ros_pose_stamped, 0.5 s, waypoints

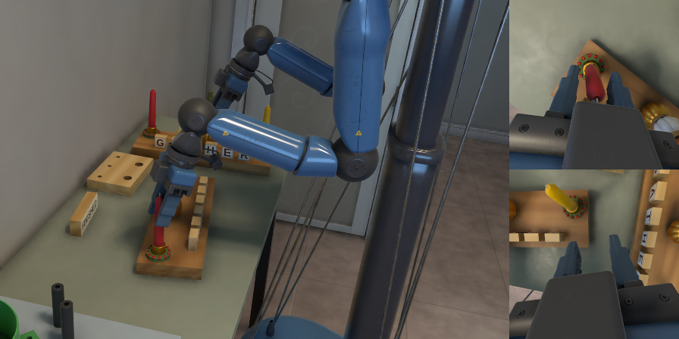R 378 -107 204, 40 15 -90, 34 -94 0, 38. L 384 297 135, 25 17 -95, 60 -80 1, 38. Base. Camera 61 1308 803, 12 -88 -46, -98 -19 11
right_pose: {position: {x: 0.3778, y: -0.1067, z: 0.2036}, orientation: {x: -0.961, y: -0.169, z: -0.214, w: 0.039}}
right_gripper: {position: 0.0382}
left_pose: {position: {x: 0.3842, y: 0.2966, z: 0.1348}, orientation: {x: -0.938, y: -0.310, z: -0.146, w: 0.044}}
left_gripper: {position: 0.0382}
base: {forward: 0.0000, left: 0.0000, turn_left: 0.000}

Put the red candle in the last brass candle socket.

right_pose: {position: {x: 0.3776, y: -0.1070, z: 0.2033}, orientation: {x: -0.961, y: -0.169, z: -0.214, w: 0.039}}
left_pose: {position: {x: 0.3683, y: 0.2895, z: 0.1986}, orientation: {x: -0.936, y: -0.318, z: -0.143, w: 0.045}}
